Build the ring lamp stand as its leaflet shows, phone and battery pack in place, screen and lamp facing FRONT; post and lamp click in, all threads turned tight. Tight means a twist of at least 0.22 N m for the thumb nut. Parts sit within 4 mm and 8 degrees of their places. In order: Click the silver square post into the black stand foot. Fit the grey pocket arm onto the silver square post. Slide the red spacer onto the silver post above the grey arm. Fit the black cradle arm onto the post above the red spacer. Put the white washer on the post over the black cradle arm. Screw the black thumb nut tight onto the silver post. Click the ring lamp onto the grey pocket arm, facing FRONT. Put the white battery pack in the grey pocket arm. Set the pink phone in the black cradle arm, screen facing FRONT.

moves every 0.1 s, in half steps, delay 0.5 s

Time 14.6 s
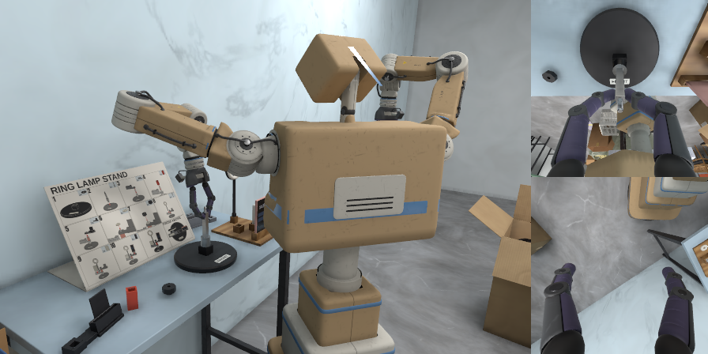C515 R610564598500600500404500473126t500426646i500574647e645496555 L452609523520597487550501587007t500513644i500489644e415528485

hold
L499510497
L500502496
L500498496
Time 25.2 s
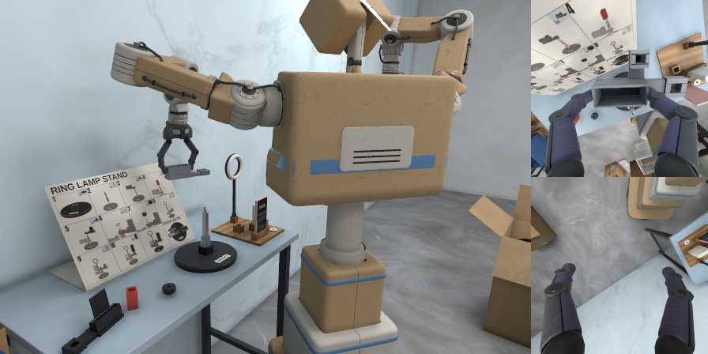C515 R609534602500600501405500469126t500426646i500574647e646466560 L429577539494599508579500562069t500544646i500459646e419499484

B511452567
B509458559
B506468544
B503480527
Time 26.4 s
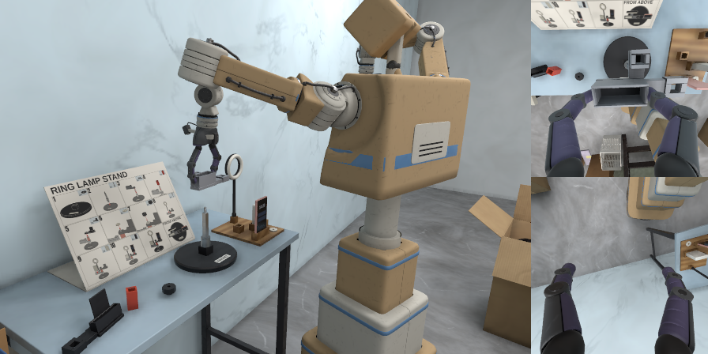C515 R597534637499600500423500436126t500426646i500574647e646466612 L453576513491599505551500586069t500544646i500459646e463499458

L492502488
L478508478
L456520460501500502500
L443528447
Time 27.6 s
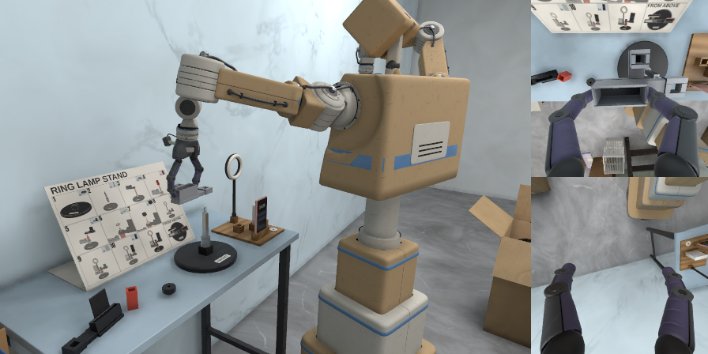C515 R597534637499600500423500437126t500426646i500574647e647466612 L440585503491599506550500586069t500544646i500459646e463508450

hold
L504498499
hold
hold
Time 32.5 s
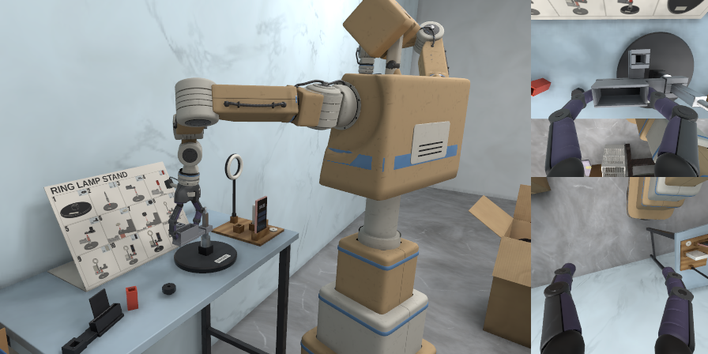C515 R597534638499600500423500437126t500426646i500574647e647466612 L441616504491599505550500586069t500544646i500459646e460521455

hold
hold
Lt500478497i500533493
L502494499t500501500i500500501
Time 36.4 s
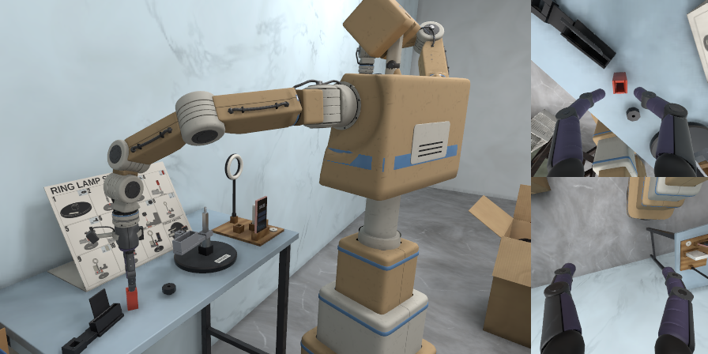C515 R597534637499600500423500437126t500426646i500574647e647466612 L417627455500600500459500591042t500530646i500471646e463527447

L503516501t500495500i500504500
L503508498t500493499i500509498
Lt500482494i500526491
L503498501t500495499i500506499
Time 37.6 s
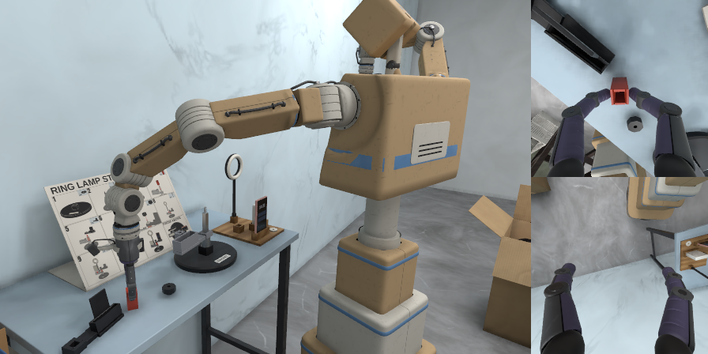C515 R597534638499600500423500437126t500426646i500574647e647466612 L417635455500600500459500591022t500520645i500481646e462532451

L504478502
L508458509500498500500
L521428532500492500500
L534408559500484500500
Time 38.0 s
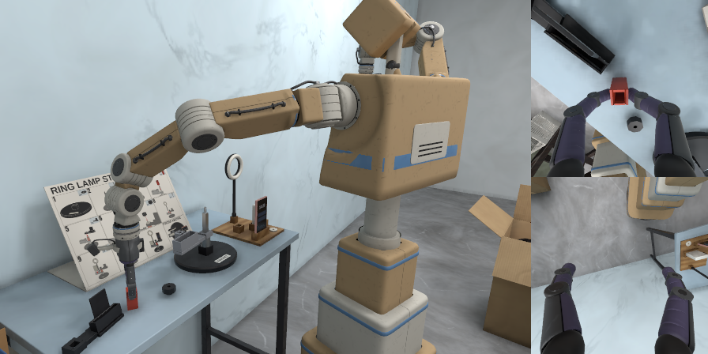C515 R597534637499600500423500437126t500426646i500574647e647466612 L417635455500600500459500591018t500517644i500483645e462532451

L549406588500476500500
L561416606499472498500
L566424617501470497500
L564428618501470497500
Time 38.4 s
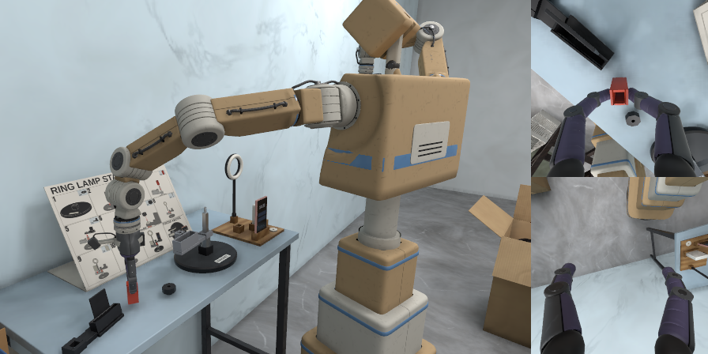C515 R597534637499600500423500437126t500426646i500574647e647466612 L418628458500600500457500590018t500517644i500483645e463527447

Re494500502 L566428620501468497500e478468553
L566428617499468496500e475454567
L565426615501468497500e479436577
L567428614501470497500e485426589
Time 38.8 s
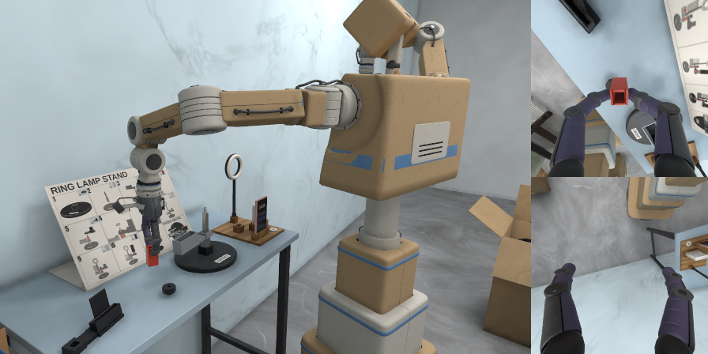C515 R597534638499600500423500437126t500426646i500574647e646466612 L428611477499600500442499581018t500517644i500483645e465522443

L563430612501470497500e492424597
L557438599499474496500e500432594
L542456570501480497500e504452567
L526476538501488497500
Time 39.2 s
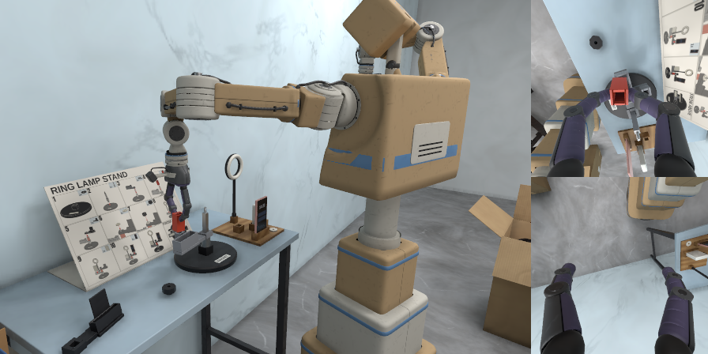C515 R597534638499600500423500437126t500426646i500574647e646466612 L441597501499600501426499567018t500517644i500483645e461514454

L512494514
L505508504
L502518499
L502522499
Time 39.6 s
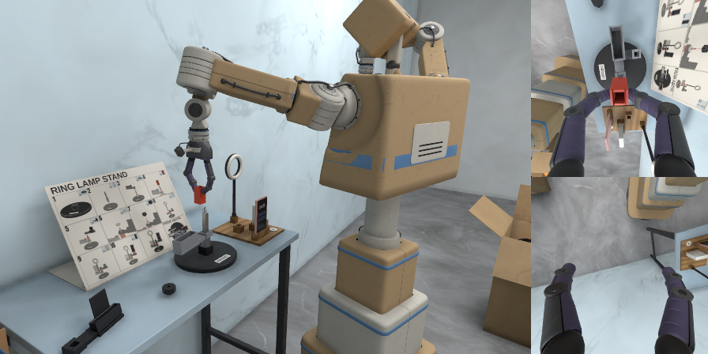C515 R597534638499600500423500437126t500426646i500574647e646466612 L451585521500600500415500552018t500517644i500483645e460501470

L502518499
L503510498
L503502498
hold
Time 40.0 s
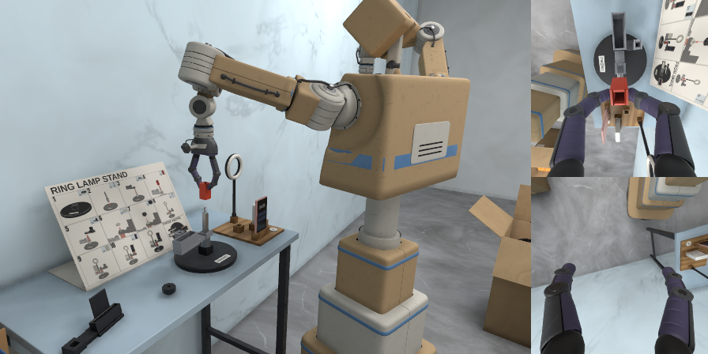C515 R597534638499600500423499437126t500426646i500574647e647466612 L452586523501600500414501551018t500517644i500483645e460501472

hold
L503498501
L501500502
hold
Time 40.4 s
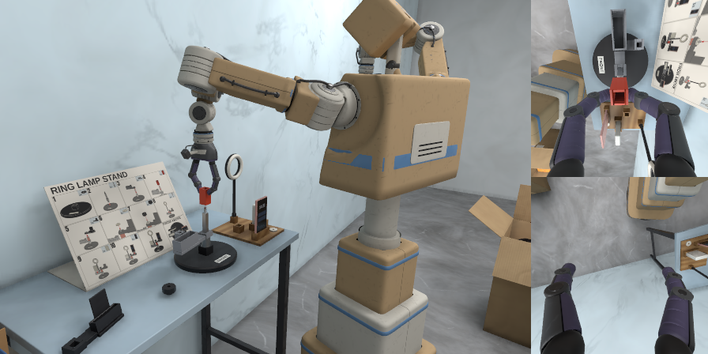C515 R597534638499600500423499437126t500426646i500574647e647466612 L452589523501600500414501551018t500517644i500483645e460502473

L502500499497500499500
L502502499
L502506499
L502508499
L502508499
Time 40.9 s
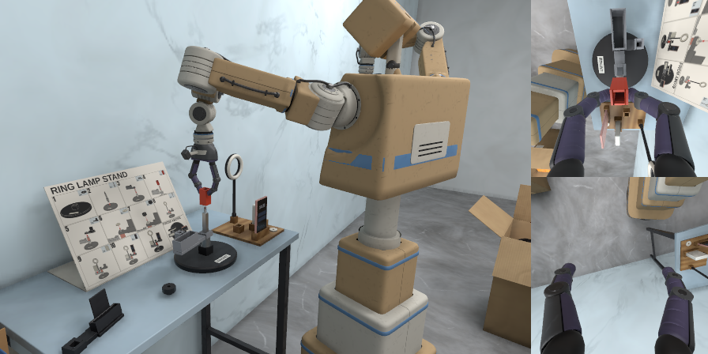C515 R597534638499600500423499437126t500426646i500574647e647466612 L452590523501600501414501551018t500517644i500483645e460502473

L502506499
L503506498
L503508498
L503510498
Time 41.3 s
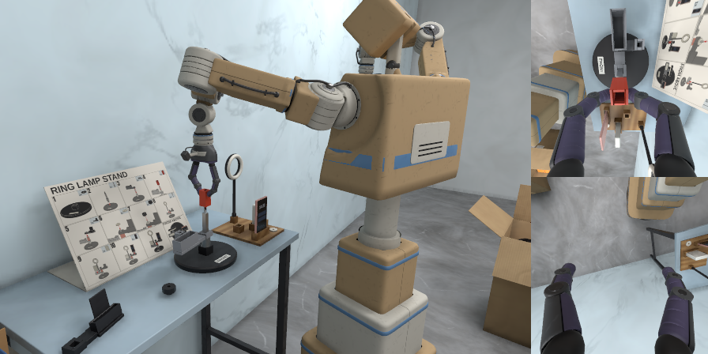C515 R597534638499600500423499437126t500426646i500574647e647466612 L452591523501600499414502551018t500517644i500483645e459503474

L502508499
L502508499
L502508499
L502508499
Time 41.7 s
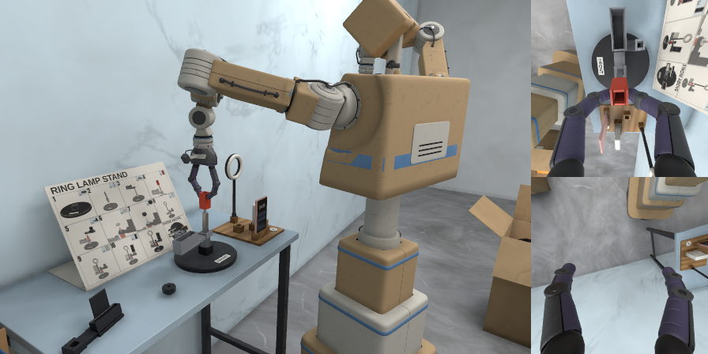C515 R597534638499600500423499437126t500426646i500574647e647466612 L452593523501600499414502551018t500517644i500483645e459504474

L503508501
L504508499
L503504498
hold
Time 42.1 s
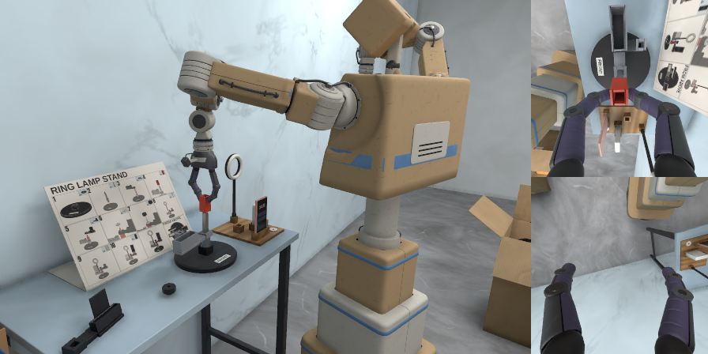C515 R597534638499600500423499437126t500426646i500574647e647466612 L452596523501600499414502551018t500517644i500483645e459505475

L502498499
hold
hold
L502500499
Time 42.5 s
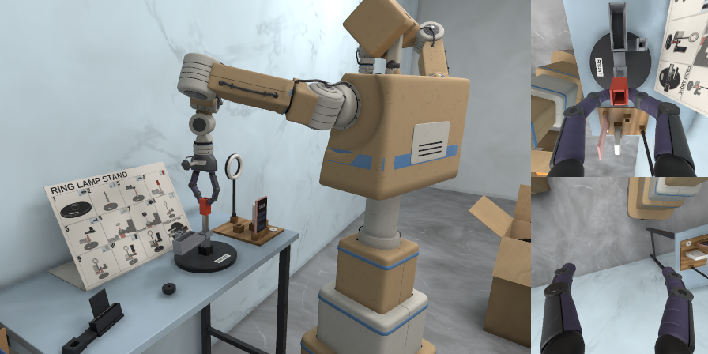C515 R597534638499600500423499437126t500426646i500574647e647466612 L452598523501600499414502551018t500517644i500483645e459506475

L502504499
L502516499
L503528498
L503540498
L502544499
L502542499
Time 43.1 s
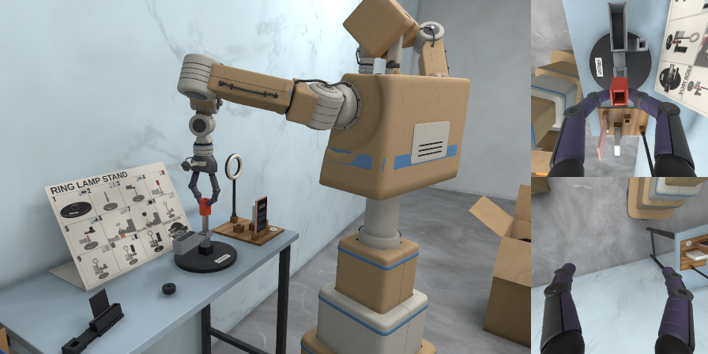C515 R597534638499600500423499437126t500426646i500574647e647466612 L452599523501600499414502551018t500517644i500483645e459507475

L502534499
L502522499
L502510499
hold
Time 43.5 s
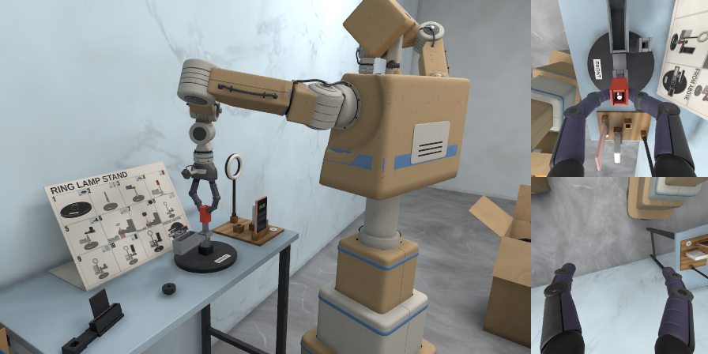C515 R597534638499600500423499437126t500426646i500574647e647466612 L452607523502600499414502551018t500517644i500483645e458511477

hold
Lt500475488i500538478
Lt500491497i500515495
L502496499t500501500i500499500
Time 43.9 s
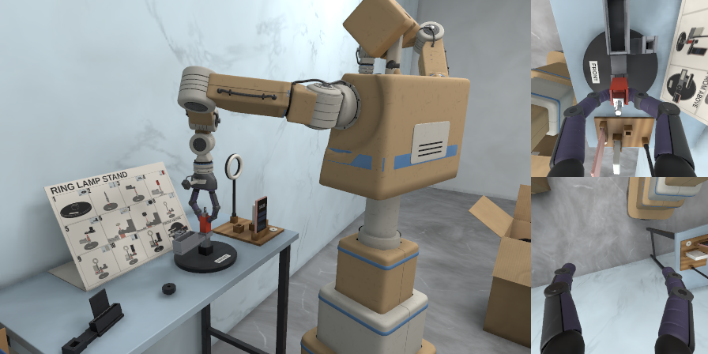C515 R597534638499600500423499437126t500426646i500574647e647466612 L452612523501600499414502551018t500517644i500483645e458514478

Lt500503500i500497500
Lt500504500i500496500
Lt500508500i500492500
Lt500507501i500492501
L504496499i500495501
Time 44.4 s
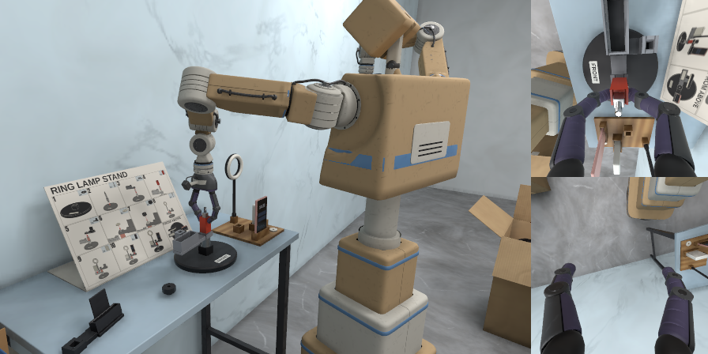C515 R597534638499600500423499437126t500426646i500574647e647466612 L452612523501600499414502551020t500519645i500482646e458514478

hold
L502494499
L502482499
L502464499t500506500i500494500
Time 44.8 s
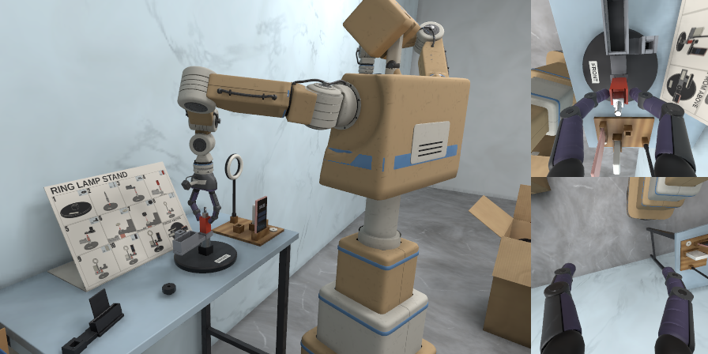C515 R597534638499600500423499437126t500426646i500574647e647466612 L452612523501600499414502551035t500526645i500475646e458514478

L502438499t500518500i500482500
L499422496500498500500t500529500i500471500
L486438486501490502500
L467468472499478503500
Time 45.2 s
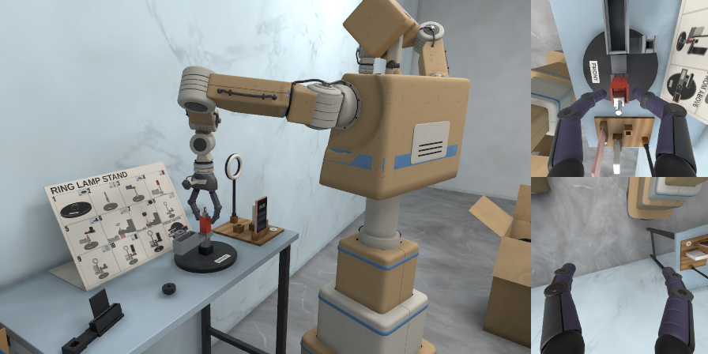C515 R597534638499600500423500437126t500426646i500574647e647466612 L452611523501600499414502551038t500528646i500473647e458513478

L437502446501458504500
L415522422503442508500
L407530404506434508500
L408532395507430510500
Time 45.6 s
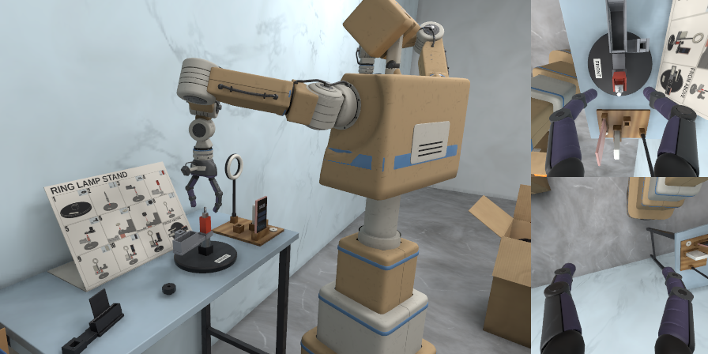C515 R597534638499600500423499437126t500426646i500574647e647466612 L451599522501600500412500548088t500553646i500449647e458508473

L416534388507428510500
L424534387507426510500
L436532382509428511500
L442532377511428509500
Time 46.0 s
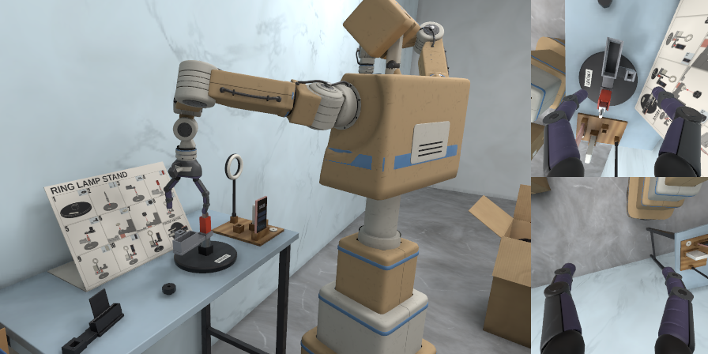C515 R597534638499600500423499437126t500426646i500574647e647466612 L435602509497600502401497514097t500557646i500444647e459512462

L453532372511428509500
L460532368513428508500
L471532366514430507500
L478530363514432507500
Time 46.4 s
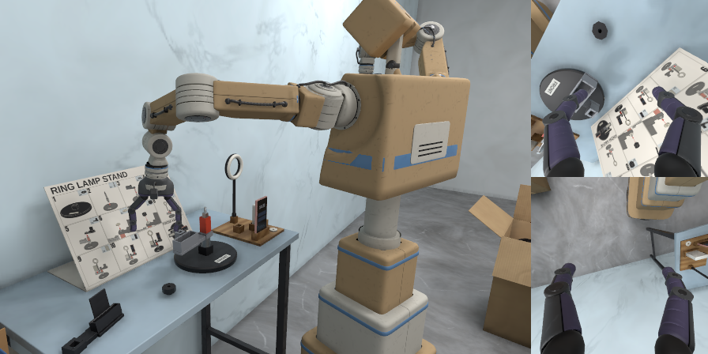C515 R597534637499600500423499437126t500426646i500574647e647466612 L419609486490599504407492464098t500558646i500444647e462519449

L488526378513440508500
L495524395512450507500
L499524438508470504500
L502528470504486502500
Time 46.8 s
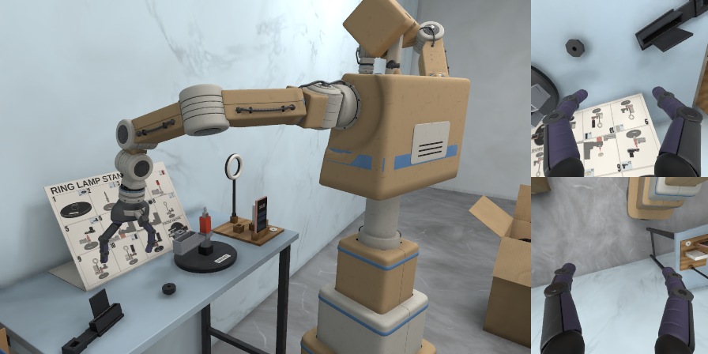C515 R597534637499600500423499437126t500426646i500574647e647466612 L410617459483598506437494423098t500558646i500444647e468524437

L502536492
L503538498
L503528501
L504516499
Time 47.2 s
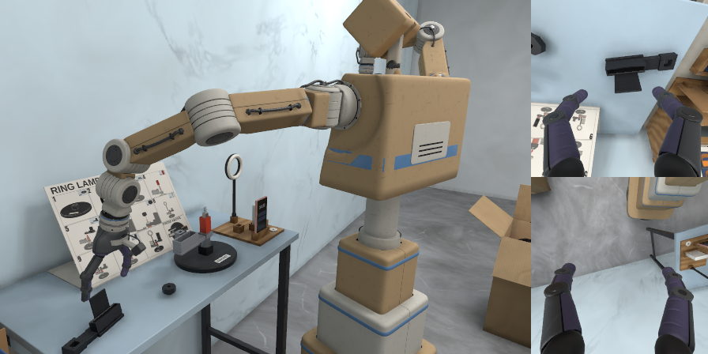C515 R597534637499600500423499437126t500426646i500574647e647466612 L408623438478597508467500406098t500558646i500444647e472526432

L503506501
hold
L503496501
hold
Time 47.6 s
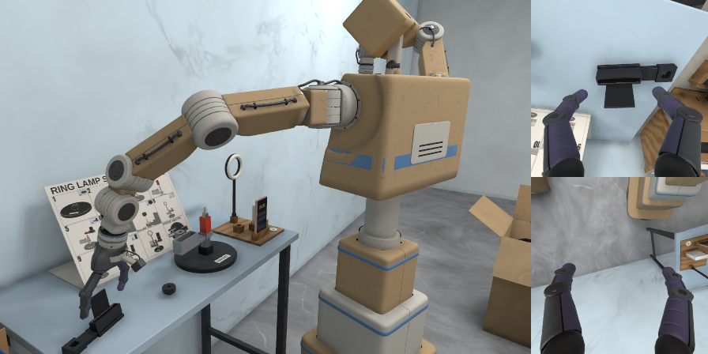C515 R597534638499600500423500437126t500426646i500574647e646466612 L408630437477597508469500405098t500558646i500444647e470527436

hold
L503498501
L503502501
L504512499
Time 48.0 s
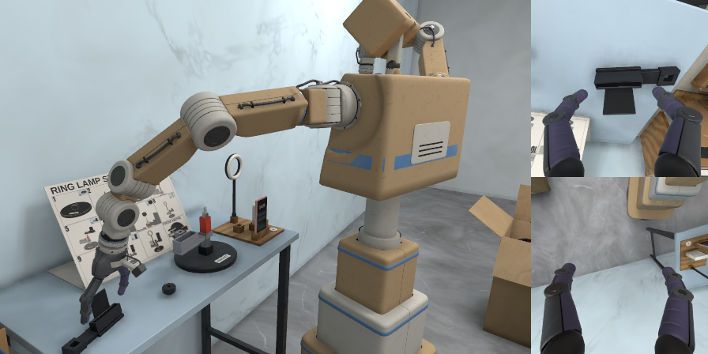C515 R597534637499600500423500437126t500426646i500574647e647466612 L408631437477597508469500405098t500558646i500444647e469527436

L504522499t500498500i500501500
L504526499
L503524501t500494500i500505500e494524516
L502518499e499522510
L503508498i500505500
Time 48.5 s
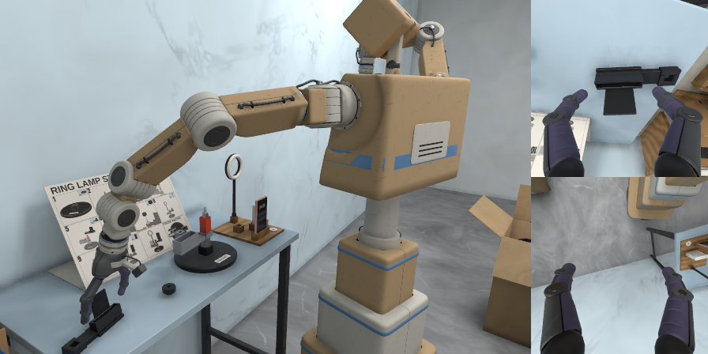C515 R597534637499600500423500437126t500426646i500574647e646466612 L408632437477597508469500405098t500558646i500444647e469528437

L503500501t500500501i500501500
Lt500493501i500515500
Lt500499500i500501500
Lt500492500i500514500
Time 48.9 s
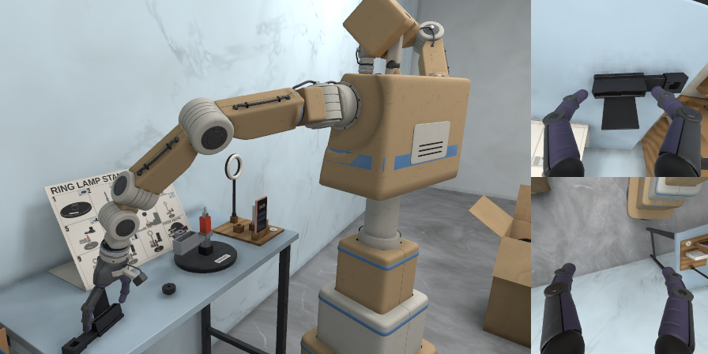C515 R597534638499600500423500437126t500426646i500574647e646466612 L408638437477597508469500405091t500554646i500446647e467532440

Lt500480498i500530495
Lt500464493i500551484
Lt500460490i500555479
Lt500456488i500557476
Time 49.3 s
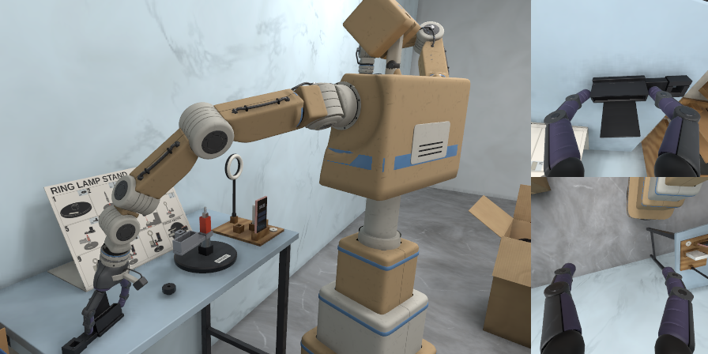C515 R597534637499600500423500437126t500426646i500574647e646466612 L408639437477597508469500405079t500549647i500454647e467533440

Lt500456487i500558475
Lt500457488
hold
hold
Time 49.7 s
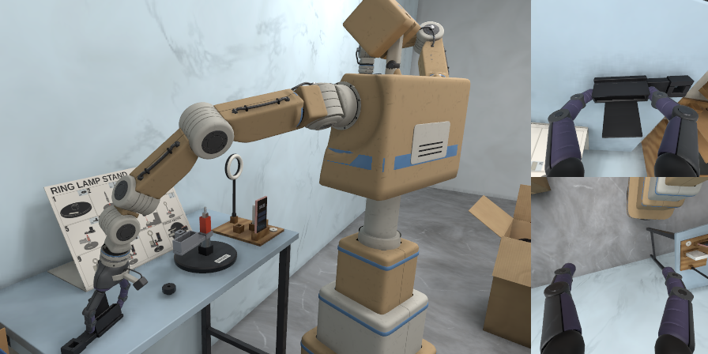C515 R597534637499600500423500437126t500426646i500574647e646466612 L408639437477597508469500405073t500546646i500457647e467533440

L501480502
L499460510
L496428537
L492404570500502500500
L492406607500506500500
L493426630499506498500
L498444641499506498500
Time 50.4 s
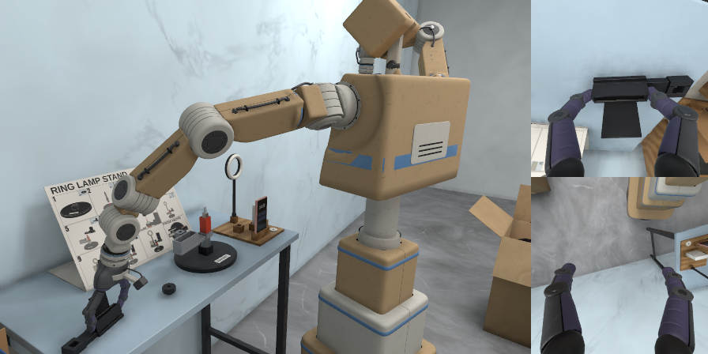C515 R597534637499600500423500437126t500426646i500574647e646466612 L408637437477597508469500405073t500546646i500456647e468530439

L507454640499508498500
L518456632
L526454629502506499500
L537456620502506499500
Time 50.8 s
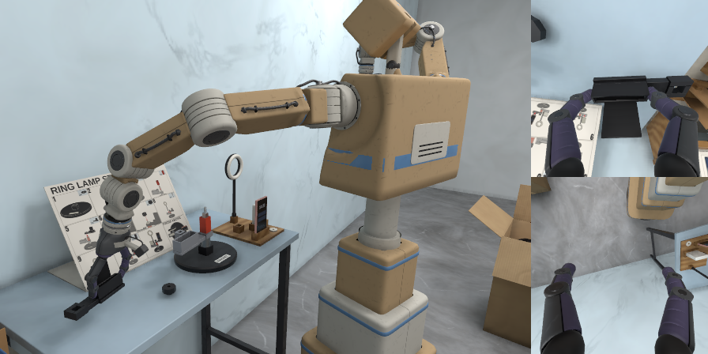C515 R597534637499600500423500437126t500426646i500574647e646466612 L406621453476597508467500406073t500546646i500456646e469525437

L546458616502508499500
L557456614500508500500
L564456606499506498500
L573458598499506498500
